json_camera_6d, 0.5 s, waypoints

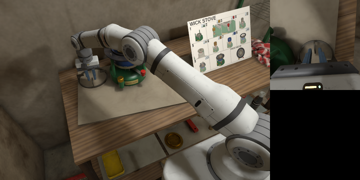R -233 -67 957, 4 69 73, -97 19 -13, 22. Base. Camera 697, -5 -69 -72
{"arm": {"position": [-0.233, -0.067, 0.957], "rotation": [0.226, 0.702, -0.675, -0.973, 0.193, -0.126], "gripper": 0.022}, "base": [0.000, 0.000, 0.000]}

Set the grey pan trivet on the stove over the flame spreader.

{"arm": {"position": [-0.233, -0.057, 0.967], "rotation": [0.226, 0.702, -0.675, -0.973, 0.192, -0.126], "gripper": 0.022}, "base": [0.000, 0.000, 0.000]}
